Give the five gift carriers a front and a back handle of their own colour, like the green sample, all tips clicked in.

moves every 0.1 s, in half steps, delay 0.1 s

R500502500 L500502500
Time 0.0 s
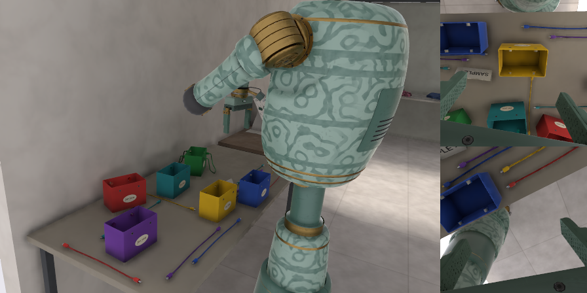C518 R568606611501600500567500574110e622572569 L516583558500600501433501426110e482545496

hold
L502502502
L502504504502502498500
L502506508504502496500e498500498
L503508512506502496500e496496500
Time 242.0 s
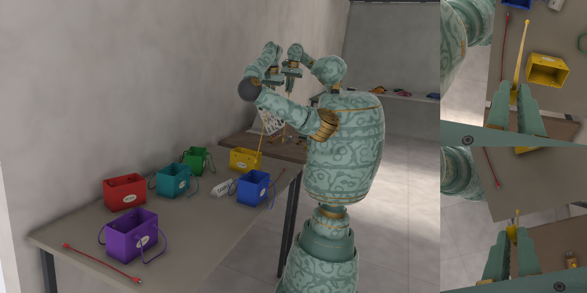C518 R591566713492599487414500551011e654548744 L555567626508599513414500551011e525544559

hold
hold
hold
hold
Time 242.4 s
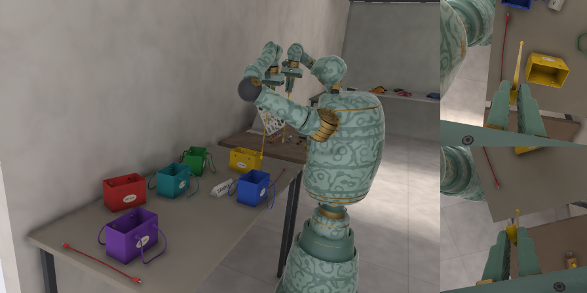C518 R591566713492599487414500551011e654548744 L555567626508599513414500551011e525544559

hold
hold
hold
hold
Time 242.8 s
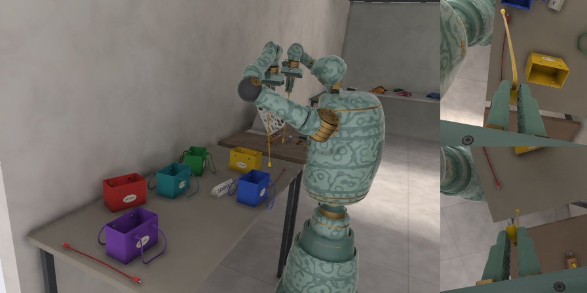C518 R591566713492599487414500551011e654548744 L555567626508599513414500551011e525544559

hold
hold
hold
hold
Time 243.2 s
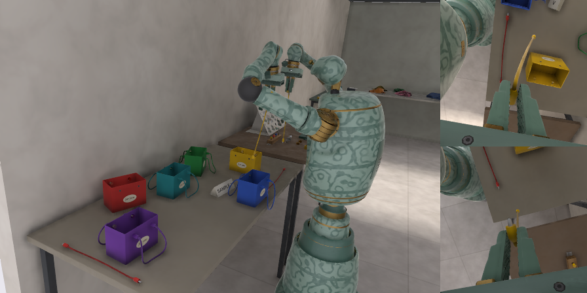C518 R591566713492599487414500551011e654548744 L555567626508599513414500551011e525544559

hold
hold
hold
hold
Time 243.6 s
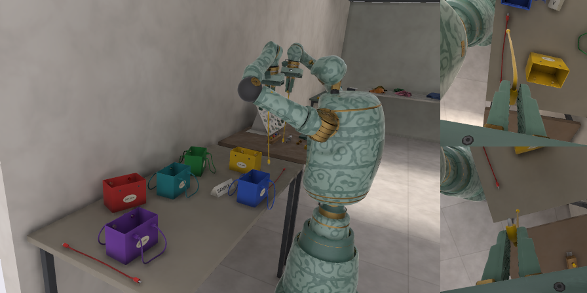C518 R591566713492599487414500551011e654548744 L555567626508599513414500551011e525544559

hold
hold
hold
hold
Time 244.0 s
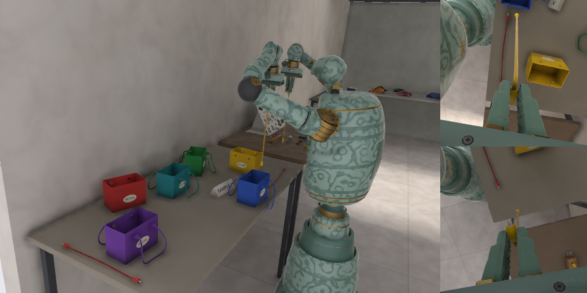C518 R591566713492599487414500551011e654548744 L555567626508599513414500551011e525544559

hold
hold
hold
hold
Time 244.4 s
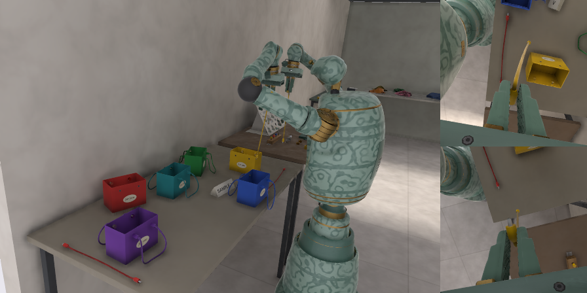C518 R591566713492599487414500551011e654548744 L555567626508599513414500551011e525544559

hold
hold
hold
hold
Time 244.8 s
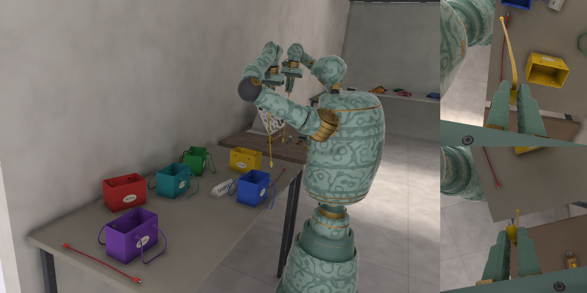C518 R591566713492599487414500551011e654548744 L555567626508599513414500551011e525544559

hold
hold
hold
hold
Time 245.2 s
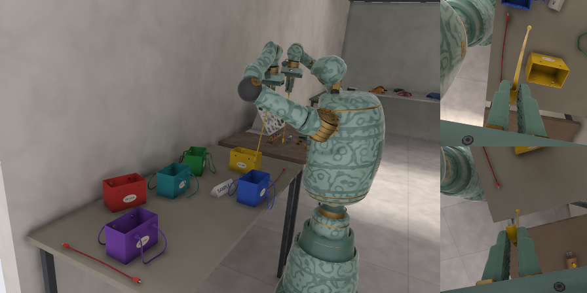C518 R591566713492599487414500551011e654548744 L555567626508599513414500551011e525544559

hold
hold
hold
hold
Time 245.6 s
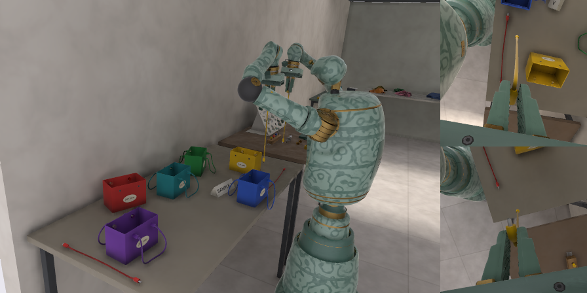C518 R591566713492599487414500551011e654548744 L555567626508599513414500551011e525544559

hold
hold
hold
hold
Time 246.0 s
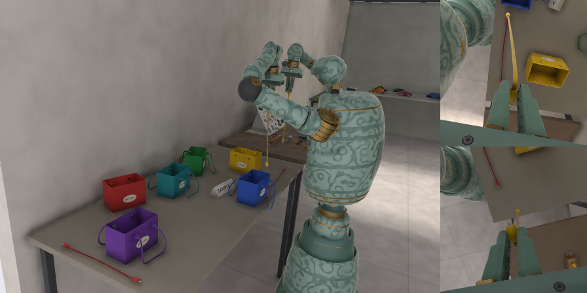C518 R591566713492599487414500551011e654548744 L555567626508599513414500551011e525544559

hold
hold
hold
hold
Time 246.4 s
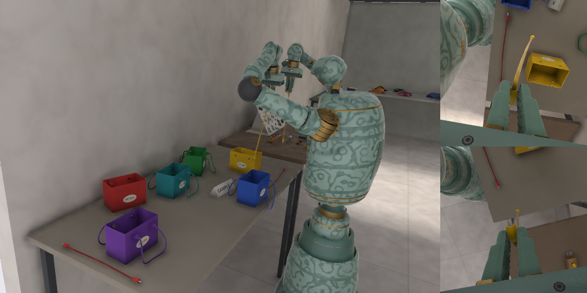C518 R591566713492599487414500551011e654548744 L555567626508599513414500551011e525544559

hold
hold
hold
hold
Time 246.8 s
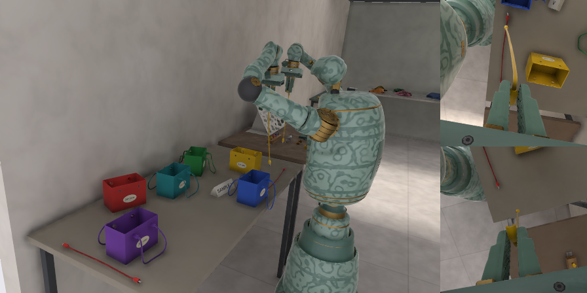C518 R591566713492599487414500551011e654548744 L555567626508599513414500551011e525544559

hold
hold
hold
hold
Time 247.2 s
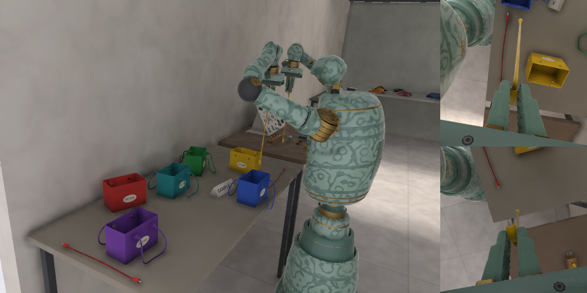C518 R591566713492599487414500551011e654548744 L555567626508599513414500551011e525544559

hold
hold
hold
hold
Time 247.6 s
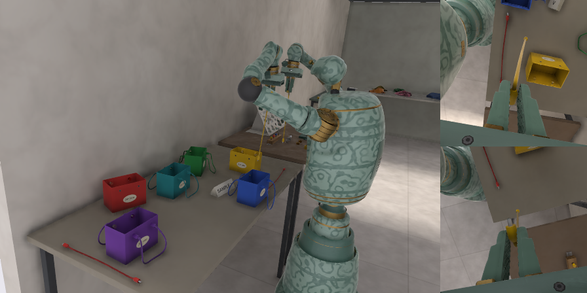C518 R591566713492599487414500551011e654548744 L555567626508599513414500551011e525544559

hold
hold
hold
hold
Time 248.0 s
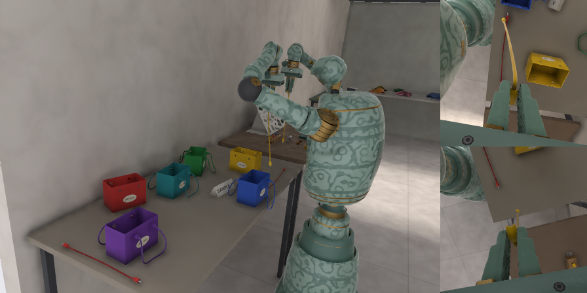C518 R591566713492599487414500551011e654548744 L555567626508599513414500551011e525544559

hold
hold
hold
hold
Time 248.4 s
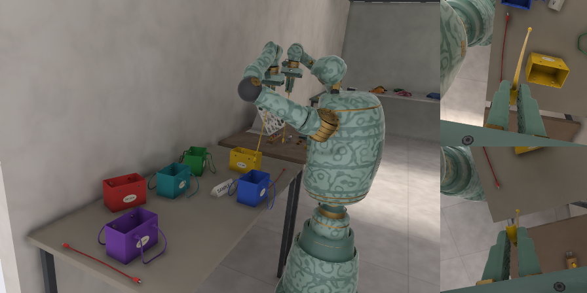C518 R591566713492599487414500551011e654548744 L555567626508599513414500551011e525544559

hold
hold
hold
hold
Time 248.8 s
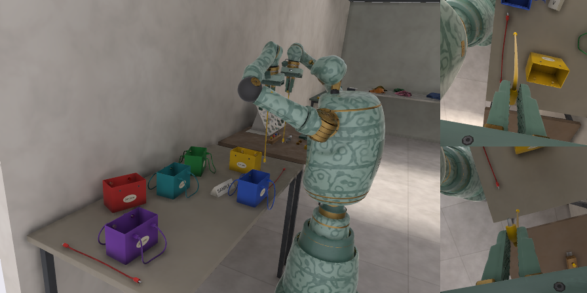C518 R591566713492599487414500551011e654548744 L555567626508599513414500551011e525544559

hold
hold
hold
hold
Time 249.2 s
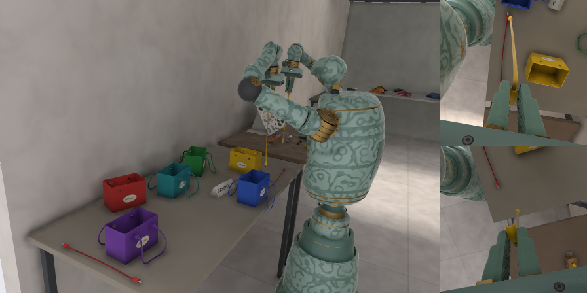C518 R591566713492599487414500551011e654548744 L555567626508599513414500551011e525544559

hold
hold
hold
hold
